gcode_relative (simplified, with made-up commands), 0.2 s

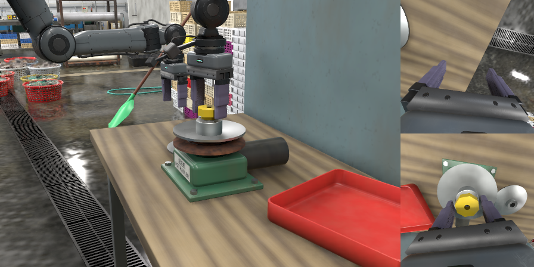R 393 -198 161, 0 0 -100, -16 99 0, 61. L 540 240 81, 0 0 -100, 0 100 0, 94. Camera -78 -931 380, 50 81 -30, 85 -52 0

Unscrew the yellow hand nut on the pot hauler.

T1 G91 G1 X0.0 Y0.0 Z0.0 A0.0 B0.0 C0.3 S37.3
